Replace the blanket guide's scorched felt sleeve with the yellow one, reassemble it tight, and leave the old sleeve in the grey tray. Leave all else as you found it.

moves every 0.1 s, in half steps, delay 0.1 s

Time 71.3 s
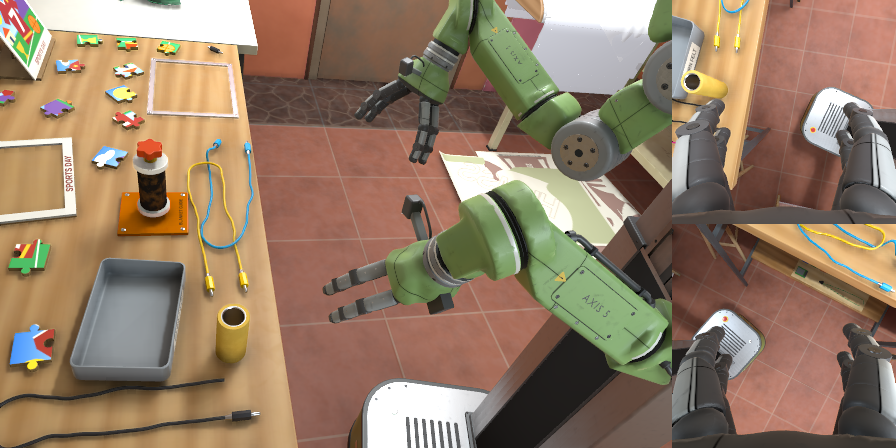C543 R552634456467590472435500576126t518426647i518574647m482574647r482426647e621600418 L541634359480591537593506536126t518574647i518426647m482426647r482574647e625605326

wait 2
Re497512503 Le500498500
hold
Re497514503 Le500498500
R502498499 L502498499
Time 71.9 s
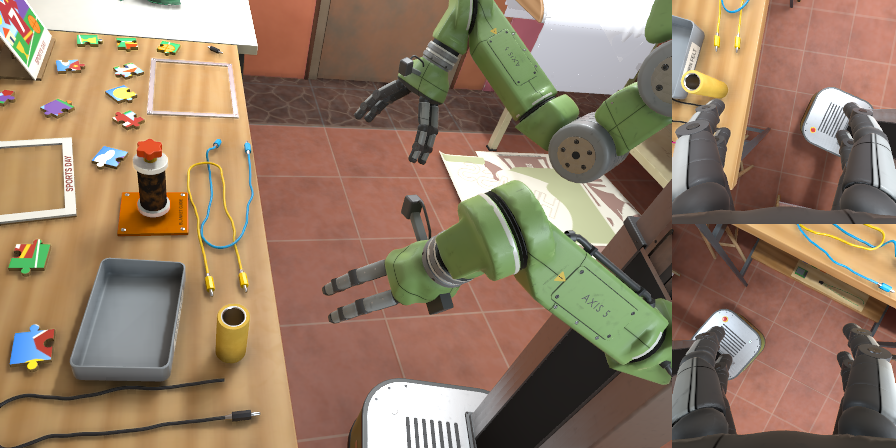C543 R551634456467590472435500576126t518426647i518574647m482574647r482426647e621602419 L541634359480591537593506536126t518574647i518426647m482426647r482574647e625605326

hold
hold
hold
B500498501
B501494504
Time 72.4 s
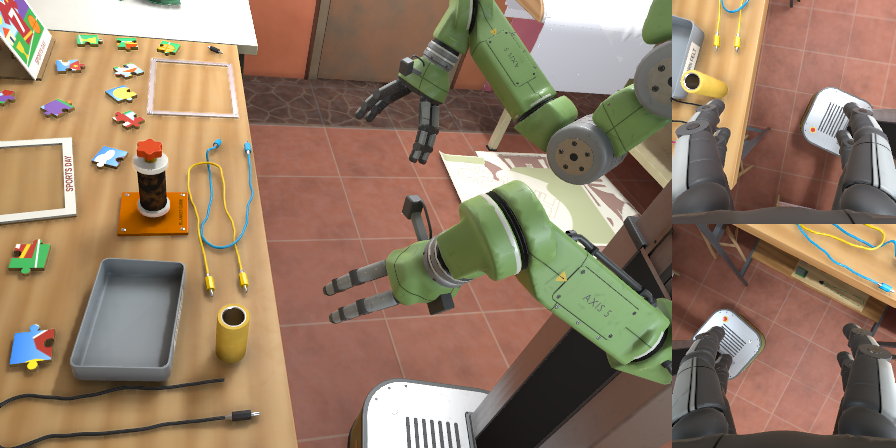C543 R552634456467590472435500576126t518426647i518574647m482574647r482426647e621603419 L541634359480591537593506536126t518574647i518426647m482426647r482574647e625605326

B503487508
B506480513
B508472518
B509466522
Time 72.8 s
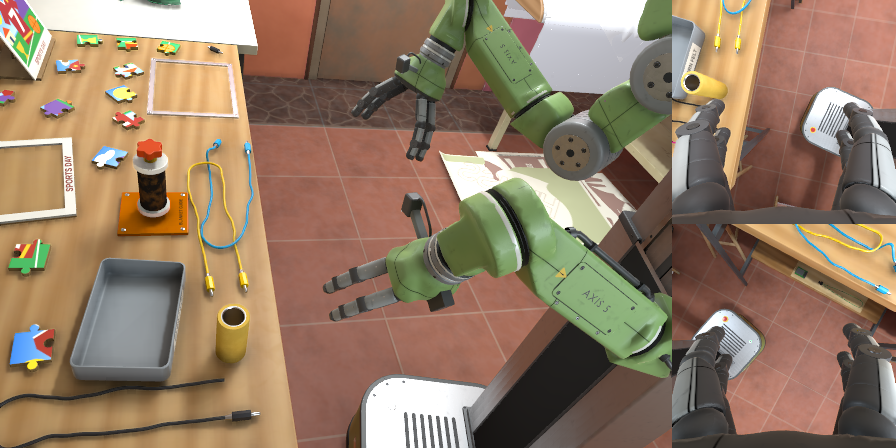C543 R548634459467590471433499574126t518426647i518574647m482574647r482426647e617603426 L541634362479590537592506538126t518574647i518426647m482426647r482574647e625605333

B510460525
B512454529
B514449532
L499500502 B515445535
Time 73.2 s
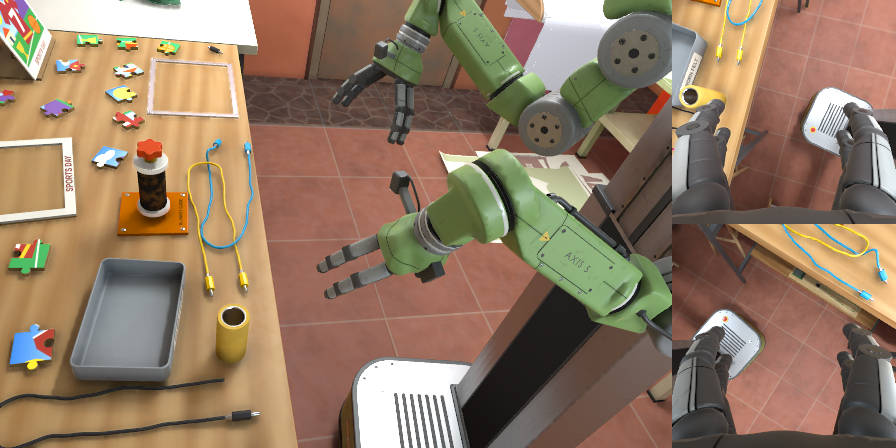C543 R538634470470590469427499569126t518426647i518574647m482574647r482426647e609603443 L538634373476591535589506545126t518574647i518426647m482426647r482574647e624605352

B516442537
B517439540
B518436541
B519434542
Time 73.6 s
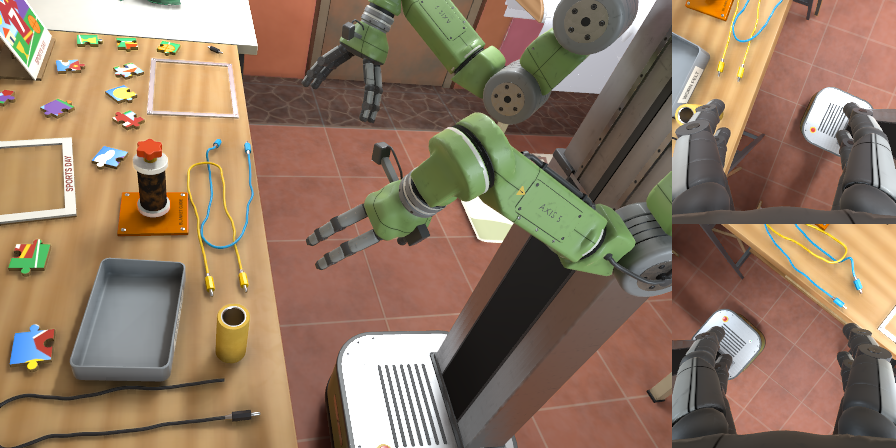C543 R522634484473590465420500560126t518426647i518574647m482574647r482426647e595603466 L532634387472591532583506555126t518574647i518426647m482426647r482574647e621605376

B519434542
B519434543
B518434542
B518436541
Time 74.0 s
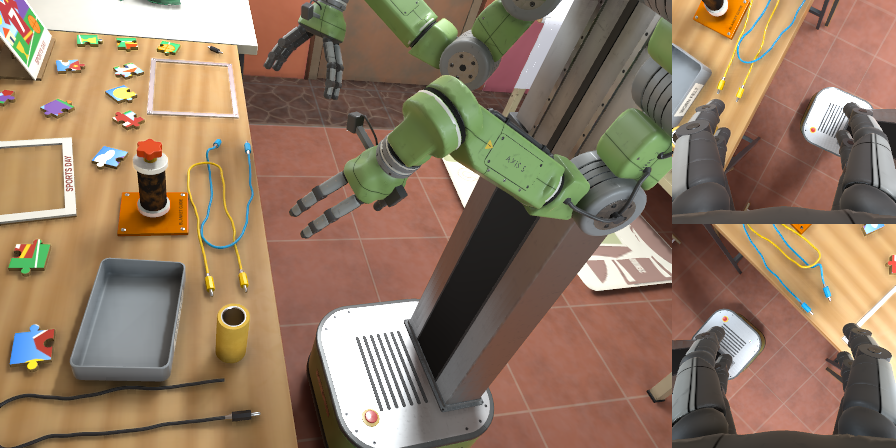C543 R502634498478590462413500550126t518426647i518574647m482574647r482426647e577603489 L524634403469591528576506565126t518574647i518426647m482426647r482574647e613605403

B517438540
B517442538
B515445535
B514449532
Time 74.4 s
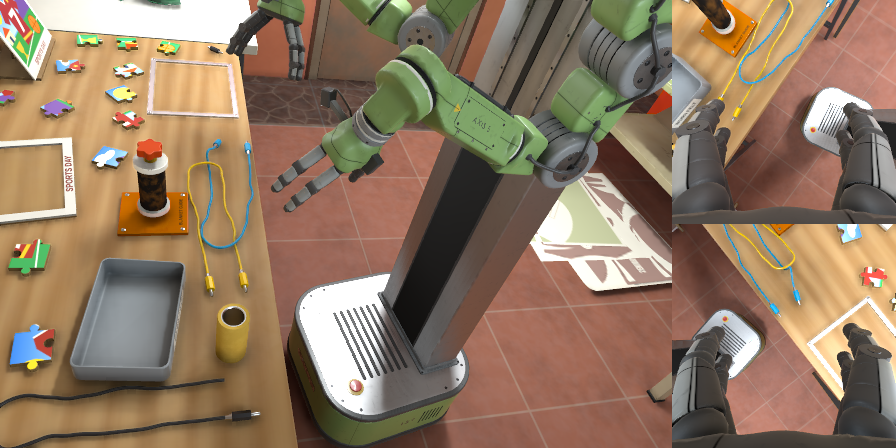C543 R482634508482590460408500540126t518426647i518574647m482574647r482426647e558603507 L515634417466591524568506573126t518574647i518426647m482426647r482574647e604605425

B512454529
B511459526
B509465522
B507472518
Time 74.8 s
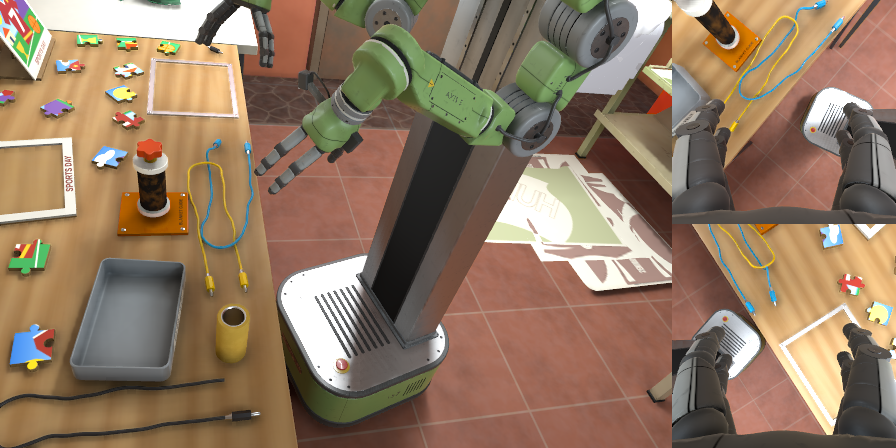C543 R467635514486590459405500532126t518426647i518574647m482574647r482426647e544603518 L508634426464591522562506578126t518574647i518426647m482426647r482574647e596605441

B506480514
B504486509
B502493504
hold
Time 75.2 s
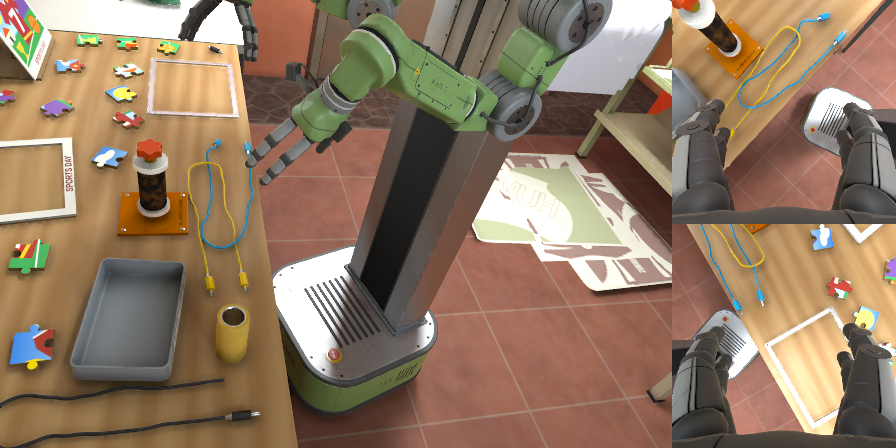C543 R460634516487590458404500529126t518426647i518574647m482574647r482426647e539603522 L504634429463591520559506580126t518574647i518426647m482426647r482574647e593605446

hold
R491496504501496502500t500504500i500496500m500496500r500504500 L492498490486528506500t500496500i500504500m500504500r500496500
R471496507501490504500t500509500i500491500m500491500r500509500 L475496479472554513500t500490500i500510500m500510500r500490500
R445494512501488504500t500512500i500489500m500489500r500511500 L450494464465568515500t500488500i500512500m500512500r500488500
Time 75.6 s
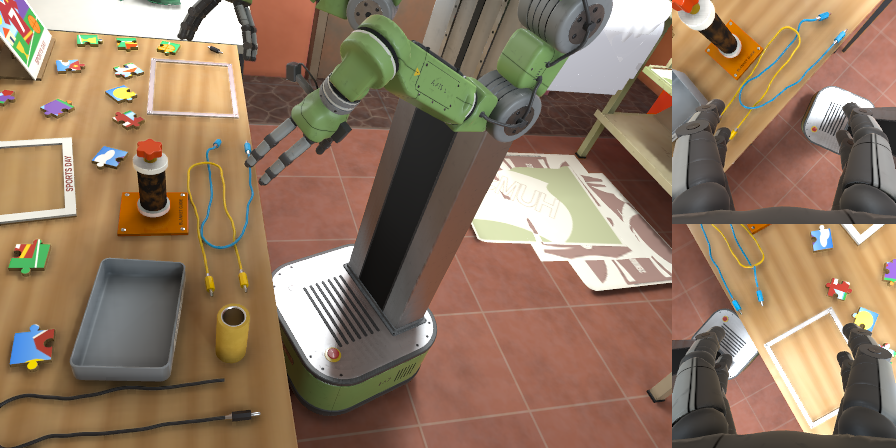C543 R458634516487590458403498525122t518431647i518569647m482569647r482431647e536603523 L502634426462591519573516567122t518569647i518431647m482431647r482569647e590606445

R425494511503488505500t500510500i500489500m500489500r500511500 L433492449461568512500t500490500i500511500m500511500r500489500
R410492502503488505500t500507500i500489500m500489500r500511500 L422490435459568512500t500493500i500511500m500511500r500489500
R408492489504488507500t500505500i500489500m500489500r500511500 L418490428458566511500t500495500i500509500m500509500r500491500
R414488472504488507500t500505500i500489500m500489500r500511500 L422490423456566511500t500495500i500504500m500504500r500496500
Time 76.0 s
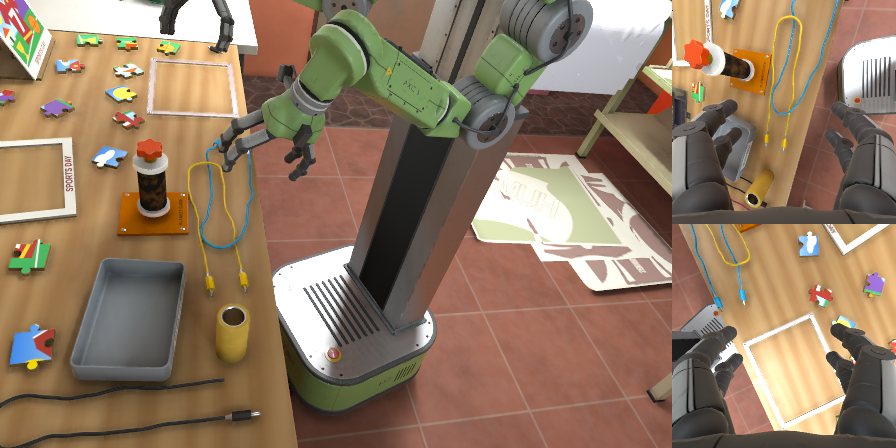C543 R443633517488590458402496518099t518442647i518556647m482556647r482443647e519603527 L489633416462592513591534524098t518558647i518444647m482444647r482556647e573607437

R425488455505488505500t500506500i500489500m500489500r500511500 L425488419456566509500t500496500i500499500m500499500r500500499
R443488437505490505500t500507500i500489500m500489500r500511500 L433488411455566506500t500495501i500514500m500514500r500486500
R458488426505490505500t500508500i500489500m500489500r500511500 L445488404455568504500t500502500i500502500m500502500r500498500
R473488418507488506500t500509500i500489500m500489500r500511500 L474488398456568502500t500499500i500501500m500501500r500498501
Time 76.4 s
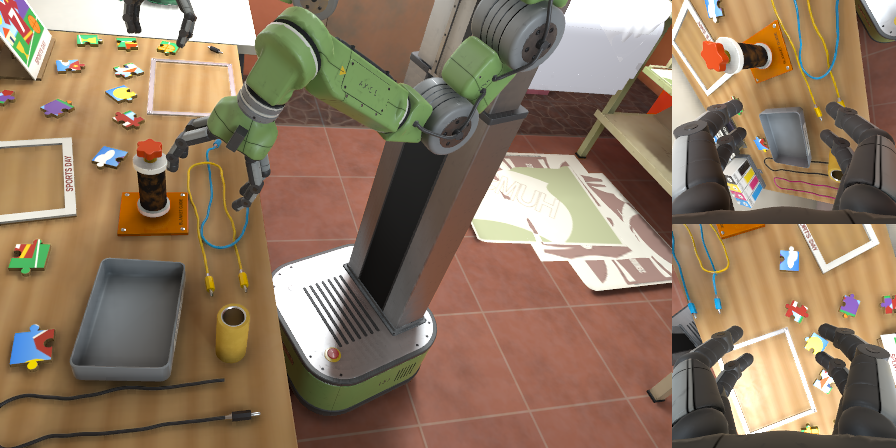C543 R427631505489591461401492508075t518451647i518542647m482542647r482458647e506601526 L472631396461592501585536461084t518553647i518453647m482453647r482547647e558606428

R484488415507488506500t500509500i500488500m500488500r500512500 L508488394456566502500t500499499i500495500m500495500r500505500
R495488414507488506500t500509500i500490500m500490500r500510500 L541490410454566500500
R503486414507488504500t500509500i500494500m500494500r500506500 L560490431455566498500
R511486416507488504500t500512499i500496499m500496499r500504499 L558494456458568495500
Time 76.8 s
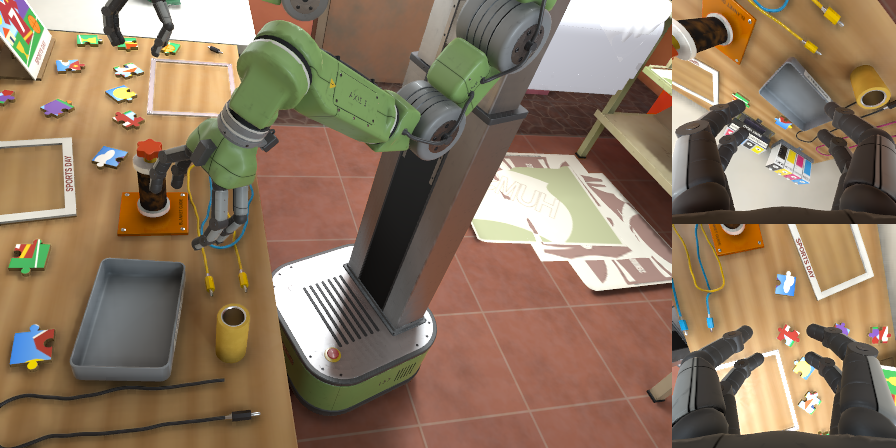C543 R424629489489593465401489500054t518461647i518530647m482530647r482470647e502600520 L475629378460591493559520422087t518552647i518449647m482449647r482551647e558606424

R512488418508488502500t500504499i500493498m500493498r500507498 L540496474464564494500
R515492421508488502500t500514496i500478493m500478493r500522493 L520498489476540496500
R516490419508488502500t500504500i500501500m500501500r500499500 L507500498490516497500
R519490422510488501500t500509498i500493498m500493498r500507498
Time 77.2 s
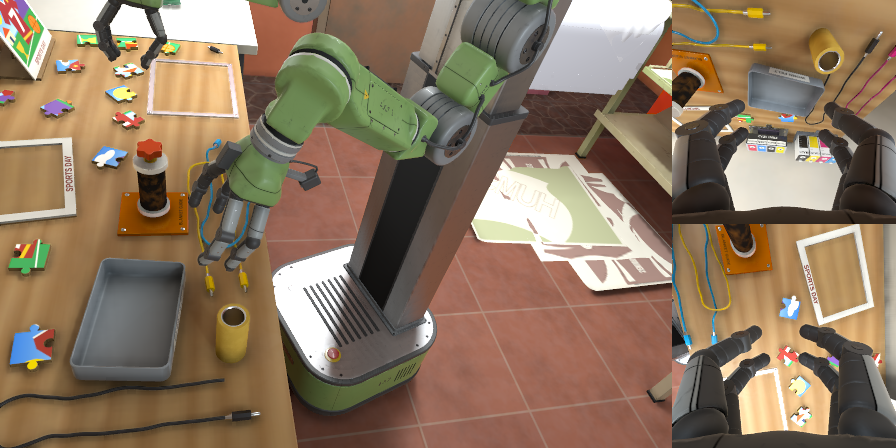C543 R427627472491595470401487490027t518474645i518517643m482517643r482483643e499598514 L482628373459590488528500404088t518552647i518448647m482448647r482552647e560607424

R523488423510488501500t500497502i500511503m500511503r500489503 L500498500
R529488425510488501500r500492502
R530488427510486501500
R532490430511486499500i500504501m500504501
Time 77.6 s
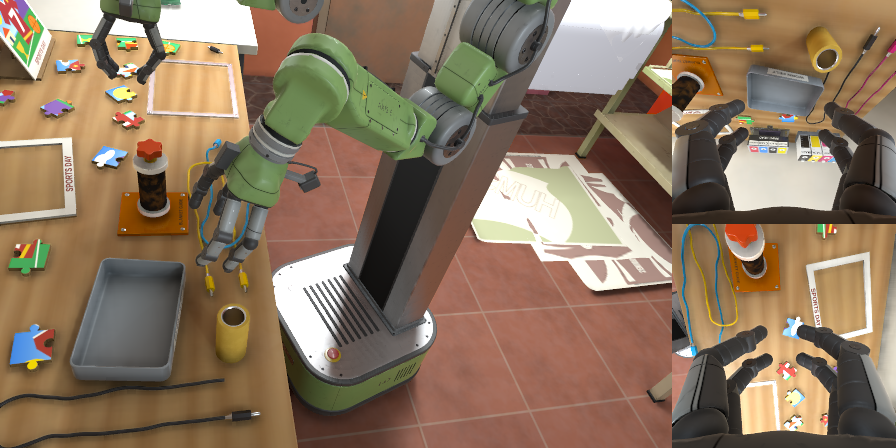C543 R432625454493597478403488479038t518473647i518526646m482526646r482473646e497595505 L482628373459591489527500404088t518552647i518448647m482448647r482552647e560607424

R532488430511488499500
R533488432513488499500 L501498502
R534490435513486497500
R536490435513486497500
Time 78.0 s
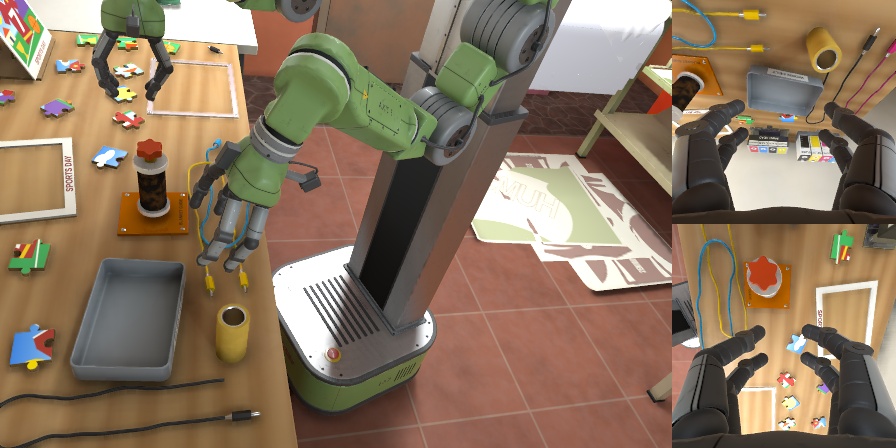C543 R438624442495599486405491471039t518472647i518528647m482528647r482472646e495590495 L482628373459591489527500404088t518552647i518448647m482448647r482552647e560607424

R536488437513486497500
R537490442513488497500
R535490449513488497500
R526492464509486496500
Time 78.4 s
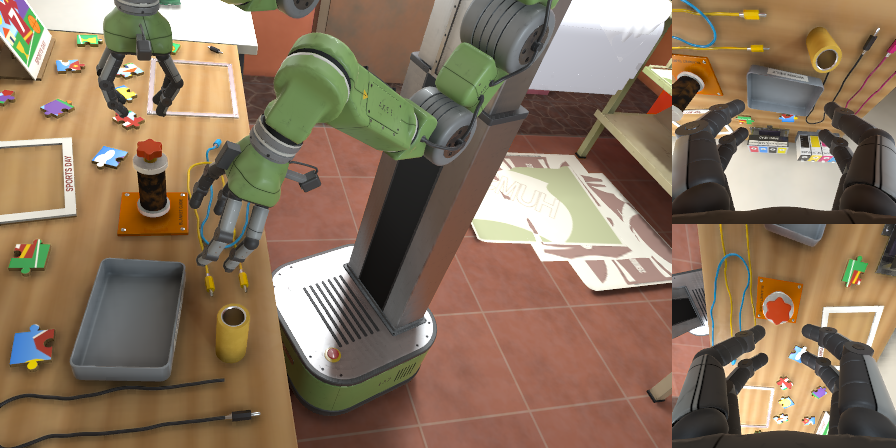C543 R446622427499600497408498460039t518472647i518528647m482528647r482472646e495584485 L482628373459591489527500404088t518552647i518448647m482448647r482552647e560607424

R518494478507488498500
R511498491502492499500
hold
R501498504
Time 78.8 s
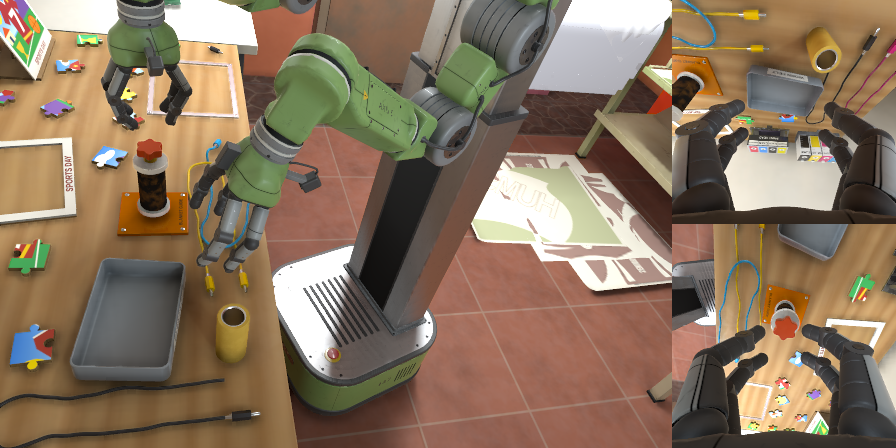C543 R449621424500600500411500454039t518472647i518528647m482528647r482472646e495581482 L482628373459591489527500404088t518552647i518448647m482448647r482552647e560607424

hold
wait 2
L501498502
R501498504
L503496505
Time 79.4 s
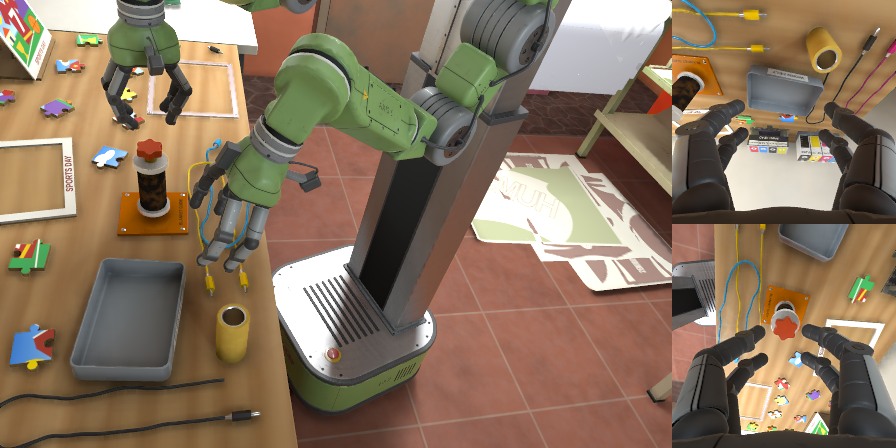C543 R449621424500600500411500454039t518472647i518528647m482528647r482472646e495581482 L482628373459591489527500404088t518552647i518448647m482448647r482552647e560607424

hold
L501498502
hold
R501508504500506500500e498500501
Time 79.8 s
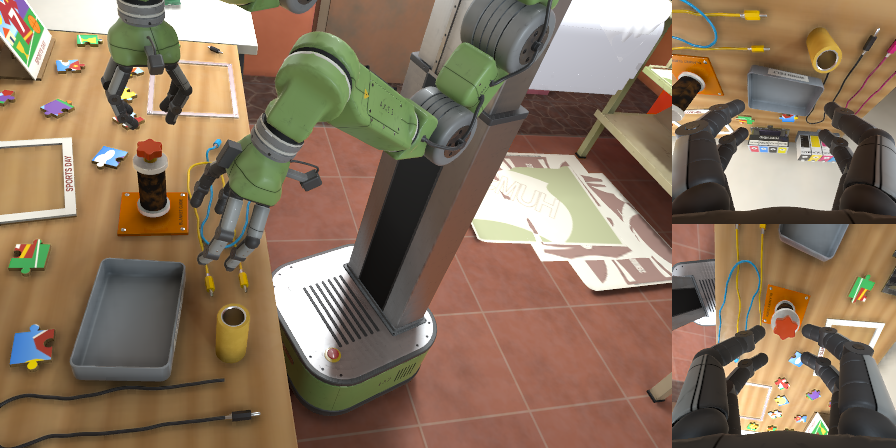C543 R449621424500600500411500454039t518472647i518528647m482528647r482472646e495581482 L482628373459591489527500404088t518552647i518448647m482448647r482552647e560607424

R499524504500518500500e501508504
R496538505500528500500
R496542507500532500500
R496542505499528502500
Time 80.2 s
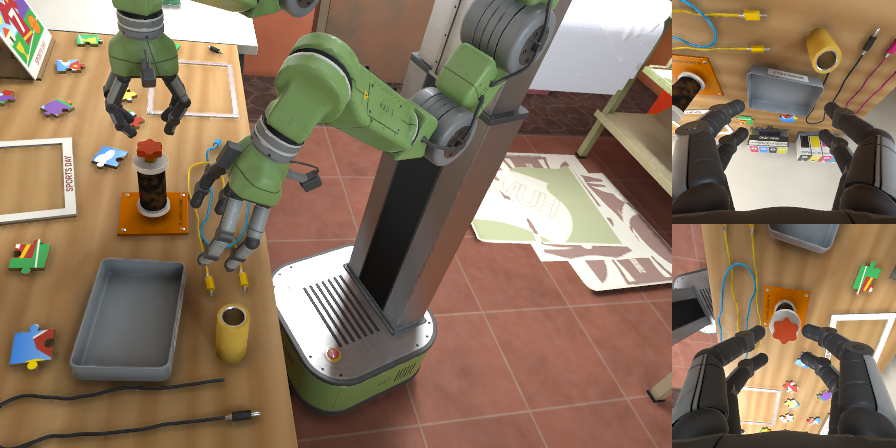C543 R448629425500600500404500473040t518472647i518528647m482528647r482472646e495584483 L482628373459591489527500404088t518552647i518448647m482448647r482552647e560607424

R498542506499518502500
R499540504498510499500
R501538502498504499500
R501528502
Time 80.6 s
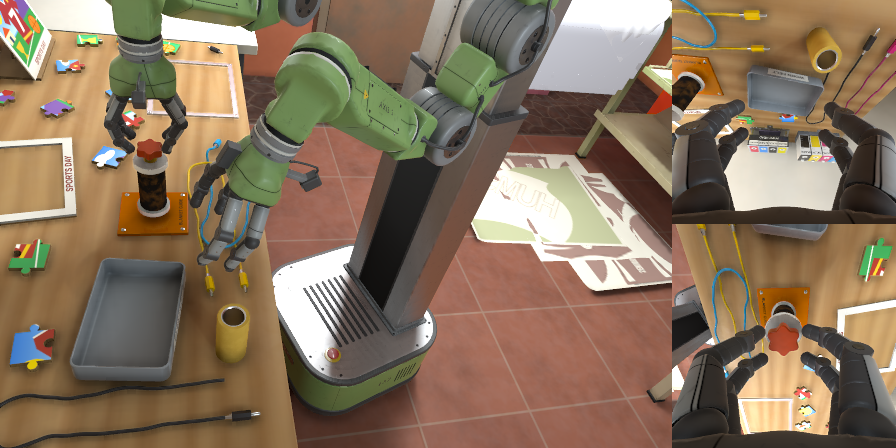C543 R447638425500600500402500479040t518472647i518528647m482528647r482472646e495588484 L482628373459591489527500404088t518552647i518448647m482448647r482552647e560607424

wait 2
R501498502
hold
R501500502t500506500i500494500m500494500r500505500
Rt500511500i500489500m500489500r500511500
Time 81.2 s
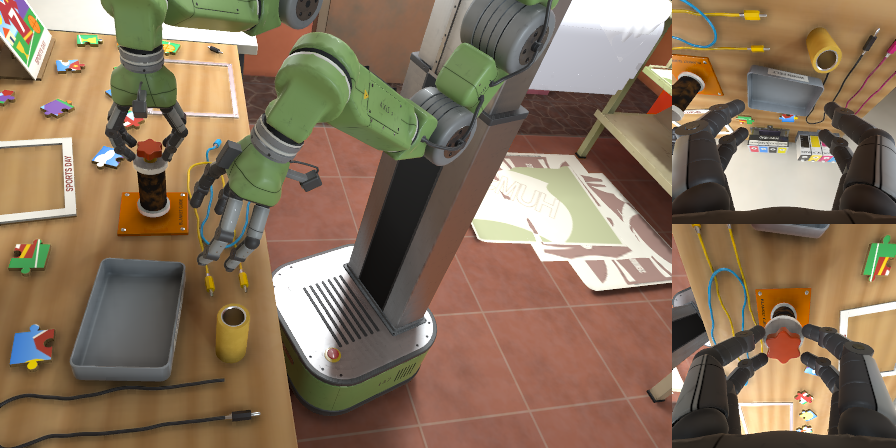C543 R447639425500600500402500479039t518472647i518528647m482528647r482472646e496589484 L482628373459591489527500404088t518552647i518448647m482448647r482552647e560607424

Rt500512500i500488500m500488500r500512500
Rt500510500i500489500m500489500r500512500
Rt500508497i500489496m500490496r500509496
Rt500515493i500479490m500480490r500519491
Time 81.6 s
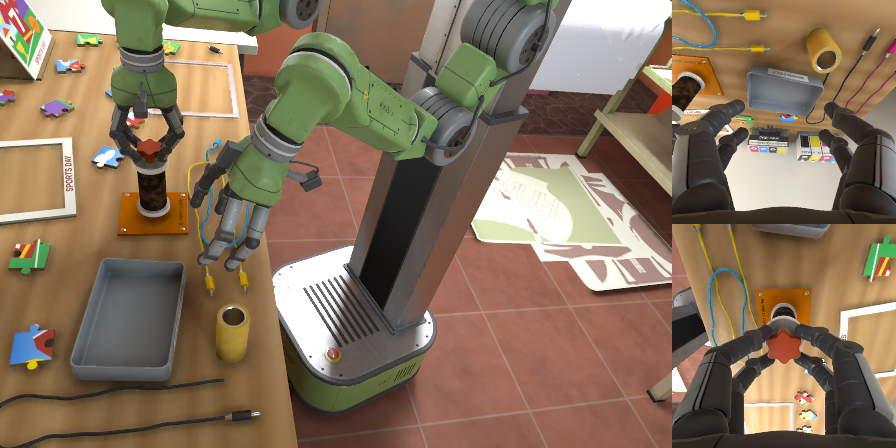C543 R447639425500600500402500479022t519481648i518519648m482518648r482482648e496589484 L482628373459591489527500404088t518552647i518448647m482448647r482552647e560607424

R499500504500476500500t500519490i500472485m500473486r500525486
R499498502500432500500i500474487m500475487r500524488
R501496502500398500500t499518491i500473486m500475487r500525488
R501494502499382502500t498521490i500470484m500473485r500528485
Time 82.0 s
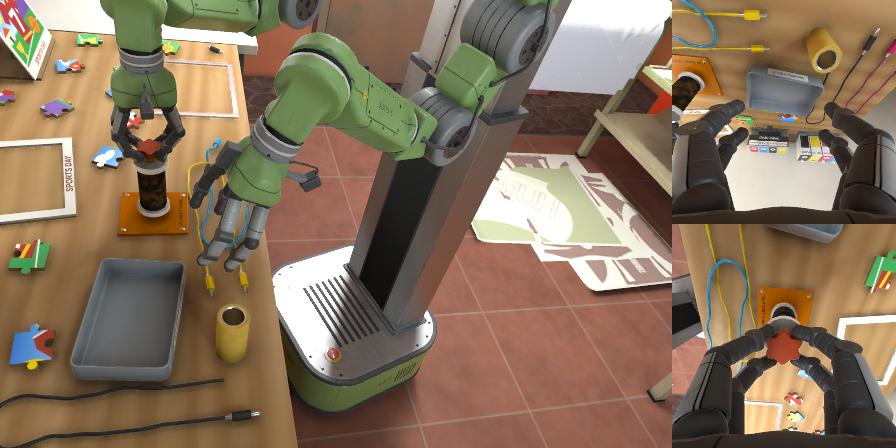C543 R447639425500600500413500451017t520483646i518517646m482514645r482484645e496589485 L482628373459591489527500404088t518552647i518448647m482448647r482552647e560607424

R501494502500382500500t498523488i500467481m500470482r500531483
R501494502500382500500t499524487i500465480m500468481r500532481
R501494504500382500500
R501494504499382502500i500466480r500531482
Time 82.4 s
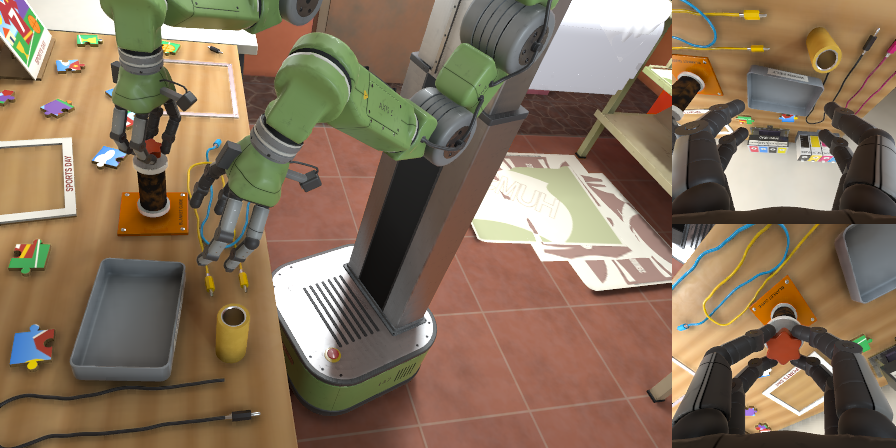C543 R447639425500600500479500402016t520484645i518516645m482514645r482486645e496587485 L482628373459591489527500404088t518552647i518448647m482448647r482552647e560607424

R501494504500384500500
R501494504500384500500
R501494504500384500500
R501494504499382502500e500478500 Le495500496
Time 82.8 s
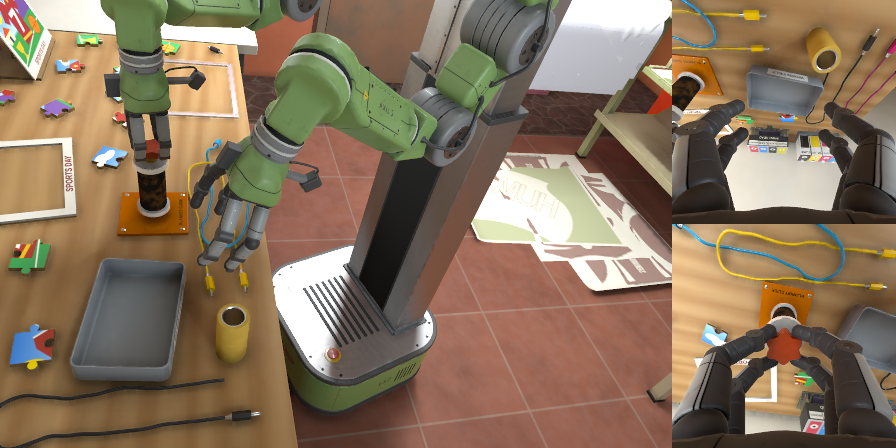C543 R447639425500600500559500419016t520485645i518517645m482514645r482486644e496585485 L482628373459591489527500404088t518552647i518448647m482448647r482552647e560607424

R501494504499382502500
R501494504502384501500
R500494506502384501500
R500494506500384500500
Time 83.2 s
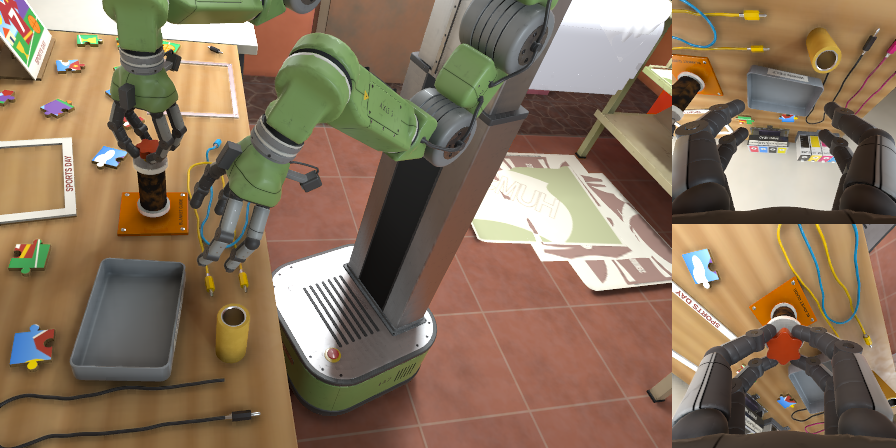C543 R448639425500600500600500500016t520485645i518516645m482514645r482486644e496581485 L482628373459591489527500404088t518552647i518448647m482448647r482552647e560607424

R498494506500384500500
R498494506499384502500
R498494506499384502500
R498494506500384500500
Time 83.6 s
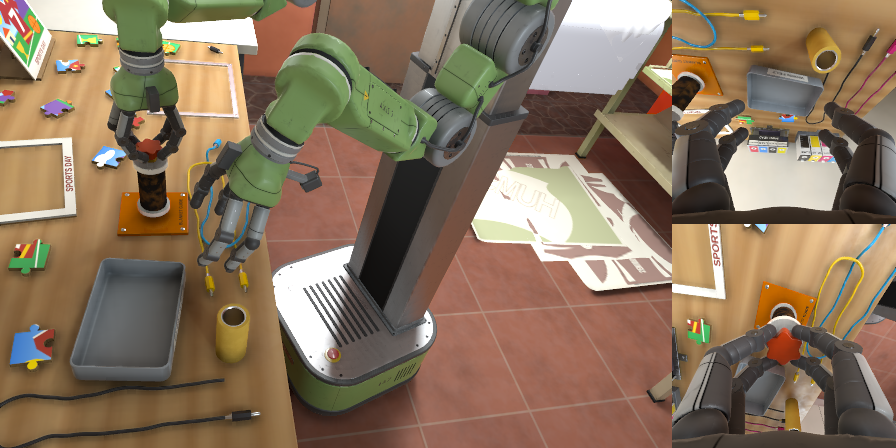C543 R448639425500600500575500567016t520485645i518516645m482514645r482486644e497579485 L482628373459591489527500404088t518552647i518448647m482448647r482552647e560607424

R499494504500384500500
R497494503500382500500
R497494503499382502500
R497494503498382499500
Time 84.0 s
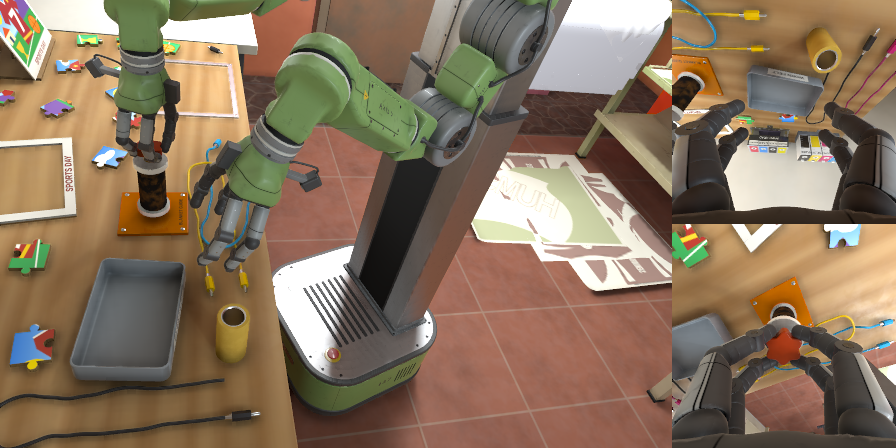C543 R448639425500600501500499600016t520485645i518516645m482514645r482486644e497576485 L482628373459591489527500404088t518552647i518448647m482448647r482552647e560607424

R497494503500382500500
R497494503500384500500e497474497 Le498502499
R499494502499384502500
R499494502498384499500
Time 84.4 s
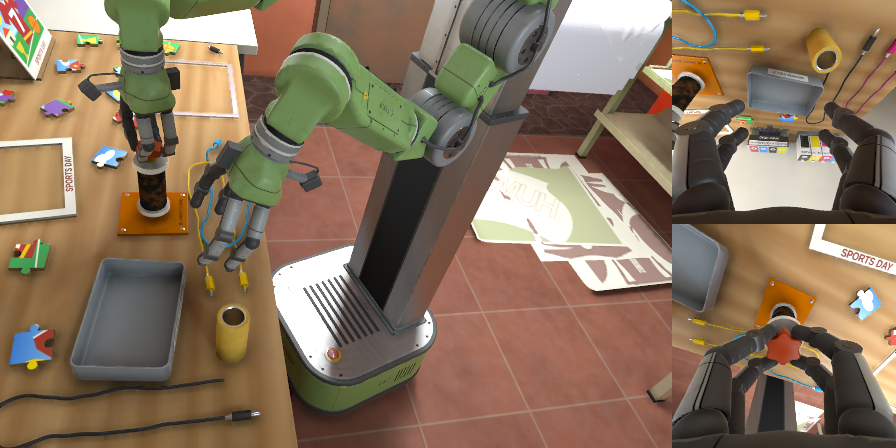C543 R448639425500600501426500567016t520485645i518516645m482514645r482486644e497572485 L482628373459591489527500404088t518552647i518448647m482448647r482552647e560607424

R499494502500408500500
R499494502500452500500
hold
hold
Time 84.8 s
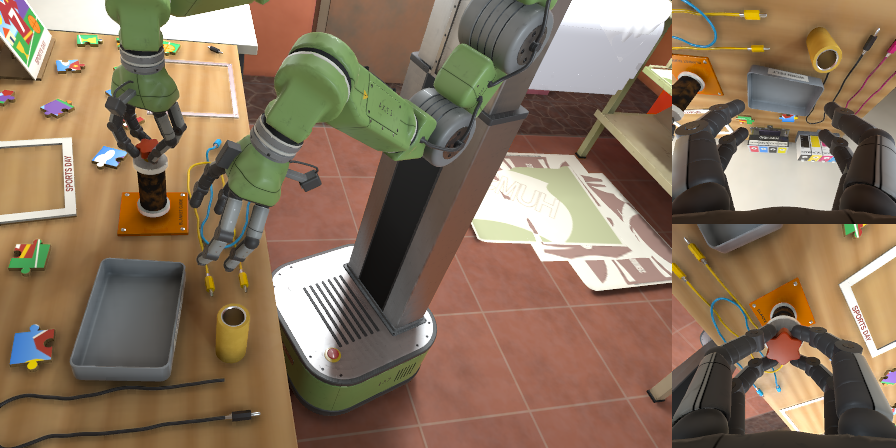C543 R447639425500600500402500521016t520485645i518516645m482514645r482486644e496570485 L482628373459591489527500404088t518552647i518448647m482448647r482552647e560607424

hold
Rt499520490i500469483m500472484r500528485
R499496502t499508496i500485493m500487494r500513494
Rt499493501i500504500m500506501r500494501
Rt499489501i500512501m500514502r500487502
R501496502t499489502i500513502m500515502r500487502
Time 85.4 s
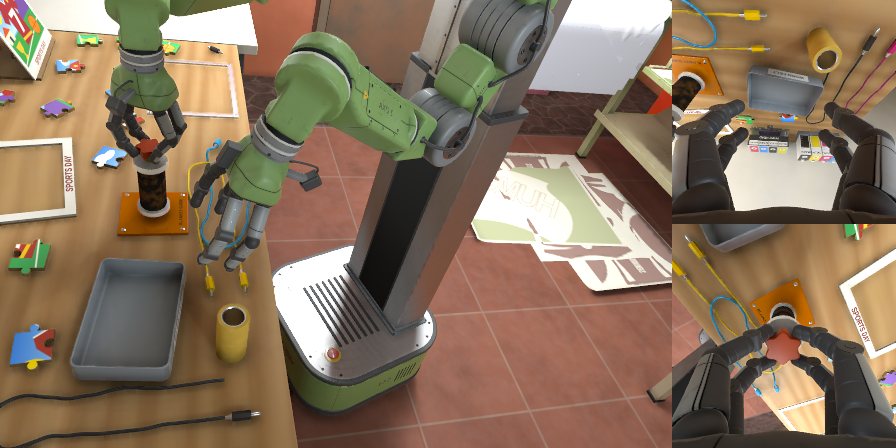C543 R447638425500600500402500521030t519476646i518523646m482521646r482478646e496570485 L482628373459591489527500404088t518552647i518448647m482448647r482552647e560607424

R501496502500508500500t498490501i500511501m500515501r500487501
R503500503500546500500t499497500i500504500m500505500r500495500
R503500503500588500500t500501500i500499500m500499500r500499500
R503500503500610500500r500502500
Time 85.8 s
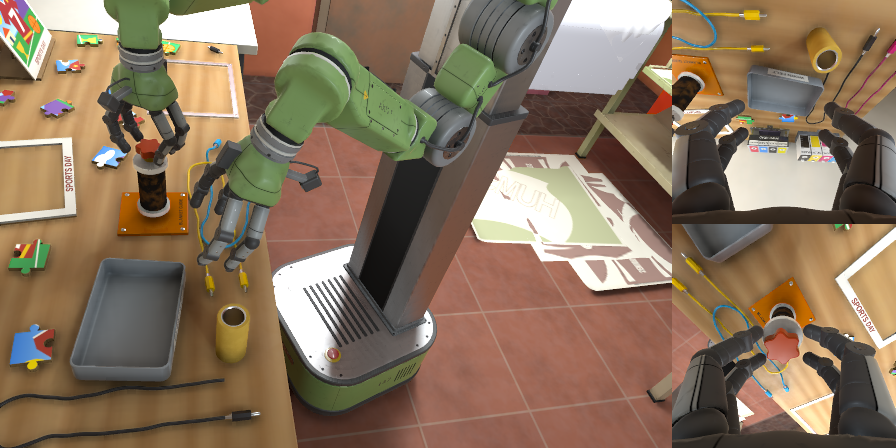C543 R447638425500600500413500550042t518471647i518529647m482530647r482470646e496571485 L482628373459591489527500404088t518552647i518448647m482448647r482552647e560607424

R501500502500614500500i500499500m500498500
R501500502500614500500
R501498502498614499500r500501500
R501498502499614502500
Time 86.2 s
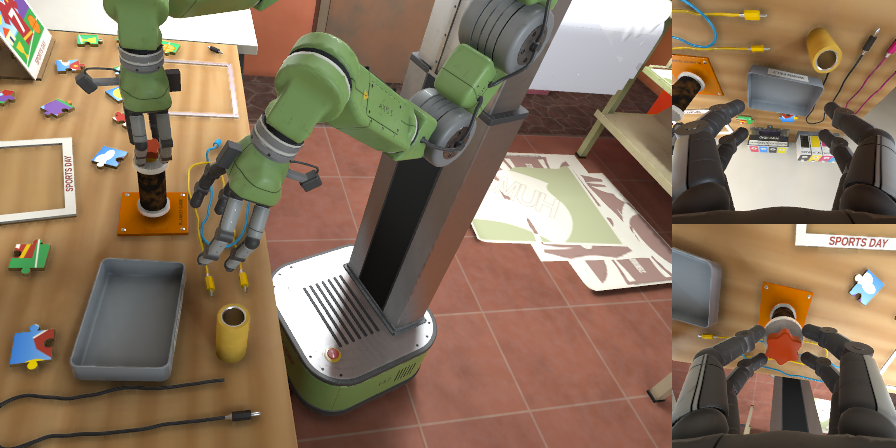C543 R447638425500600500478500597040t519472647i518528647m482528647r482472646e496575485 L482628373459591489527500404088t518552647i518448647m482448647r482552647e560607424

R501500502500614500500
R501498502500614500500
R501498502500614500500
R501498502500614500500
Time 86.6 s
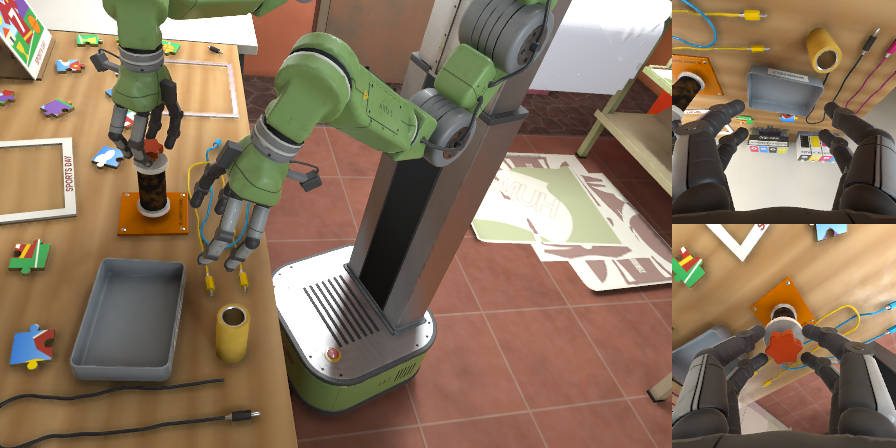C543 R447638425500600500556500583040t519472647i518528647m482528647r482472646e496578485 L482628373459591489527500404088t518552647i518448647m482448647r482552647e560607424

R501500502500614500500
R501498502500614500500
R501498502499614502500
R501498502499616502500
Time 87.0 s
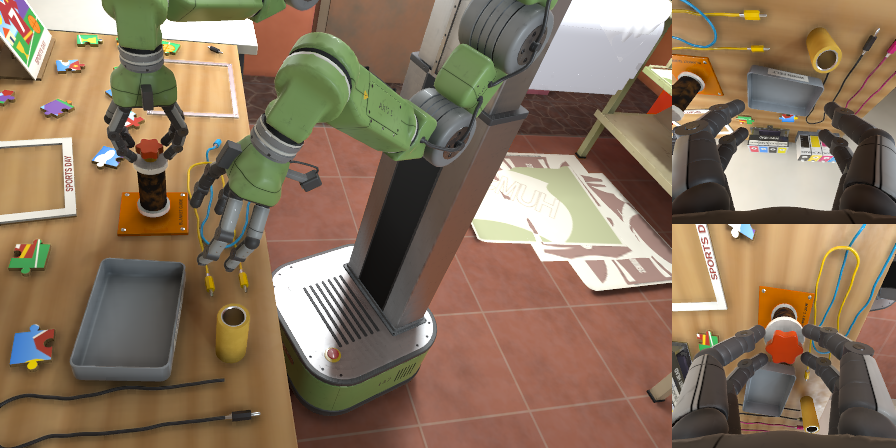C543 R447638425500600500599500515040t519472647i518528647m482528647r482472646e496582485 L482628373459591489527500404088t518552647i518448647m482448647r482552647e560607424

R501500502500616500500
R501498502500614500500
R499498502500614500500
R501498502498614499500
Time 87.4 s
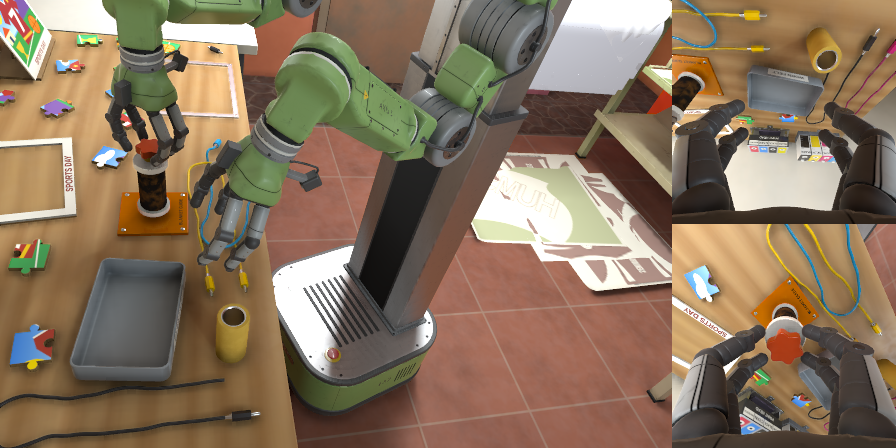C543 R447638425500600500578501438040t519472647i518528647m482528647r482472646e496584485 L482628373459591489527500404088t518552647i518448647m482448647r482552647e560607424

R501498502498614499500
R501498502500614500500
R501498502500614500500
R501500502500614500500
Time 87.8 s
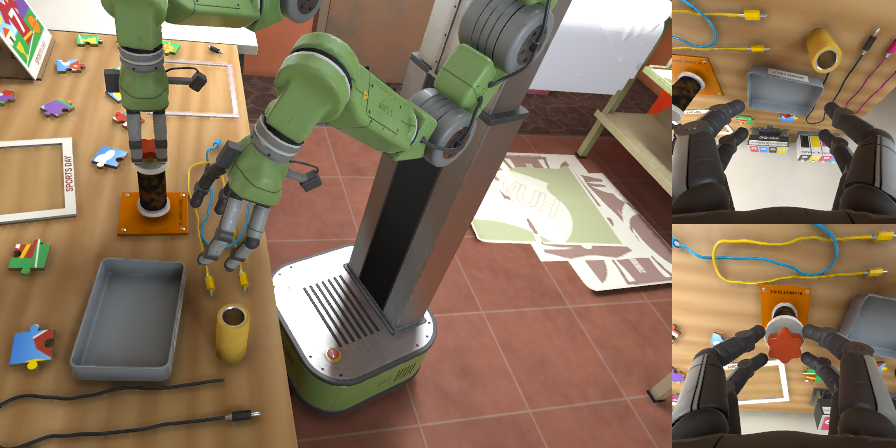C543 R447638425500600500498500400040t519472647i518528647m482528647r482472646e496587485 L482628373459591489527500404088t518552647i518448647m482448647r482552647e560607424

R501498502500614500500
R501498502500616500500
R501498502499614502500
R499498502499614502500
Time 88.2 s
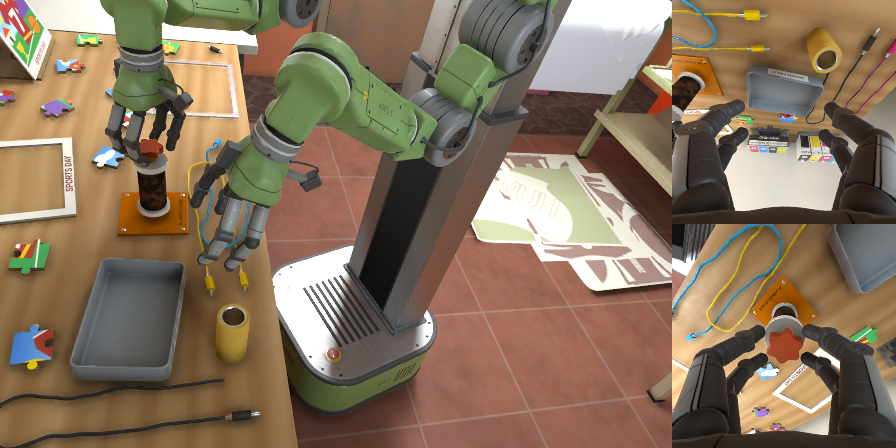C543 R447638425500600501425500434040t519472647i518528647m482528647r482472646e496589484 L482628373459591489527500404088t518552647i518448647m482448647r482552647e560607424

R501500502498606499500
R501498502498570499500
R501498502500528500500
hold
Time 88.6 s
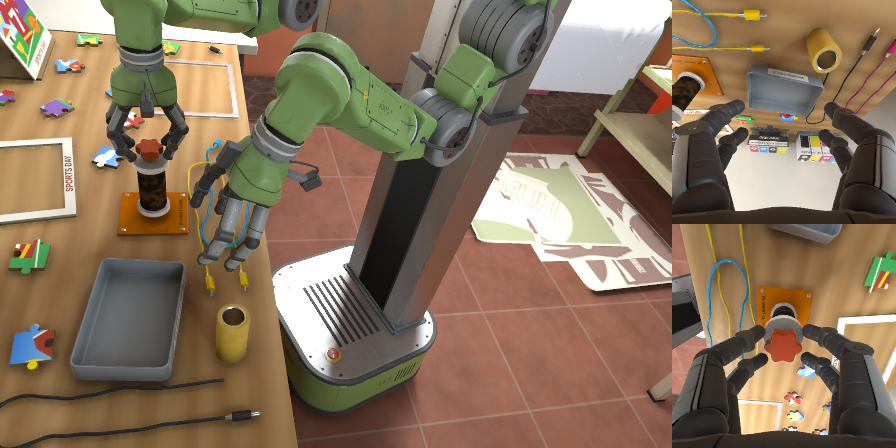C543 R447638425500600500405500470040t519472647i518528647m482528647r482472646e496590484 L482628373459591489527500404088t518552647i518448647m482448647r482552647e560607424

hold
R503498503500504500500t500503500i500497500m500497500r500503500
R503498503500508500500t500509500i500492500m500491500r500508500
R501498502t500512500i500488500m500488500r500512500
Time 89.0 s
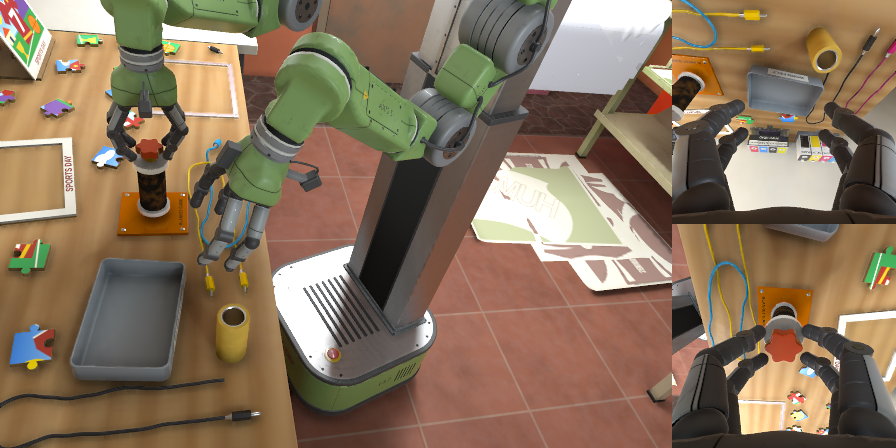C543 R447638425500600500404500473033t519476647i518525647m482525647r482475647e496590484 L482628373459591489527500404088t518552647i518448647m482448647r482552647e560607424

R499500502500494500500t500512500i500488500m500488500r500512500
R499500502500454500500t500503500i500495500m500495500r500505500
R501498504500412500500t500505498i500494498m500495498r500505498
R501500504500388500500t499513494i500483493m500484493r500517493e501486502 Le498502499
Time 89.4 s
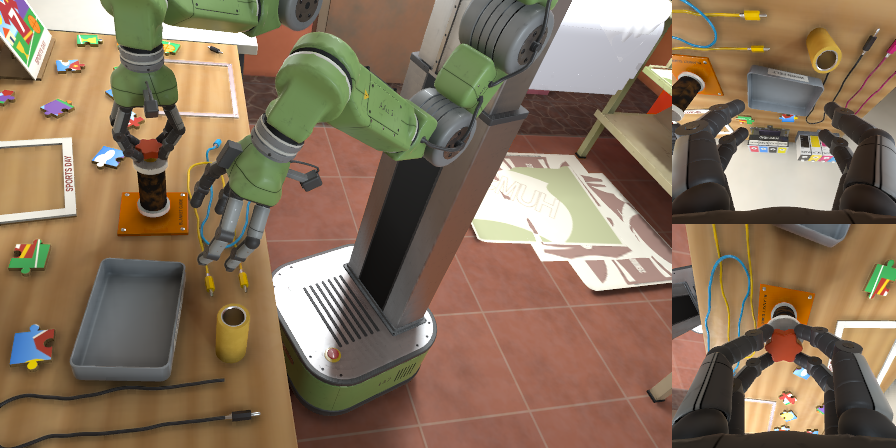C543 R447638425500600500417500445022t519482647i518520648m482518647r482481647e496590484 L482628373459591489527500404088t518552647i518448647m482448647r482552647e560607424

R499500502500384500500t499520491i500472486m500473487r500526487
R499498502500384500500t499521490i500469485m500471486r500529486
R501498502500384500500i500470485m500472486r500528486
R501498502500382500500
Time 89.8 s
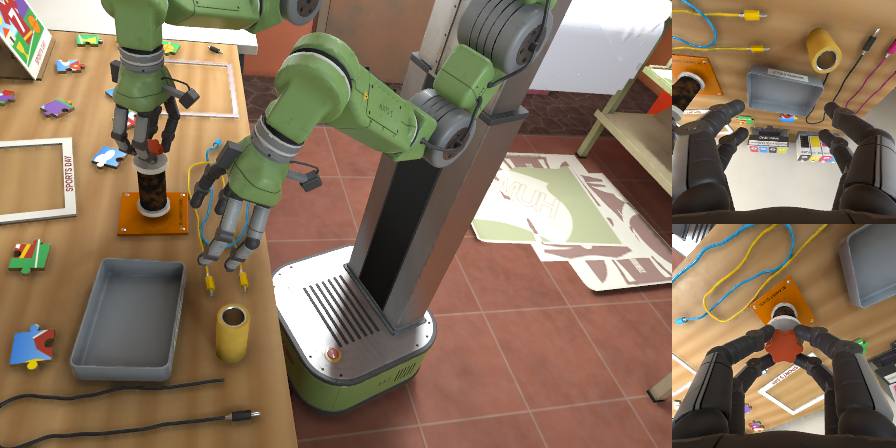C543 R447639425500600500485500401018t519484646i518518646m482517646r482483646e496587485 L482628373459591489527500404088t518552647i518448647m482448647r482552647e560607424

R501498502500382500500r500527487
R501496502500384500500
R501496504500384500500
R501498504500384500500
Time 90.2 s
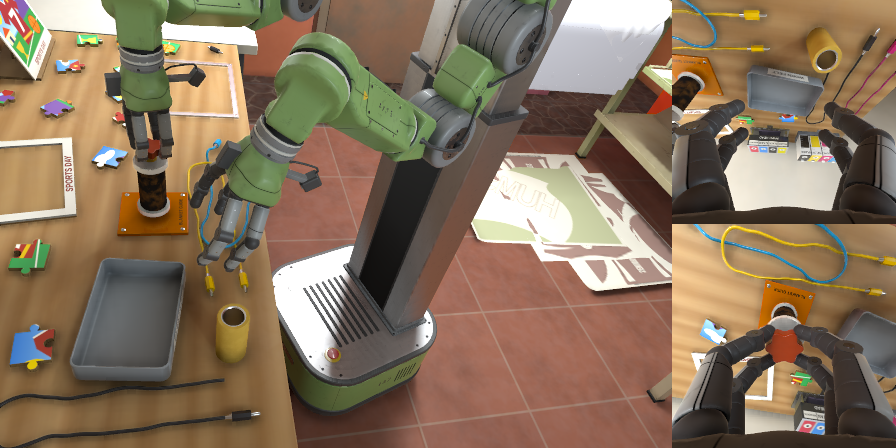C543 R447638425500600500571500430018t519484646i518518646m482517646r482483646e496585485 L482628373459591489527500404088t518552647i518448647m482448647r482552647e560607424

R501498504500384500500
R501496504500382500500
R501498504500382500500
R501498504500384500500e500478500 Le499502498
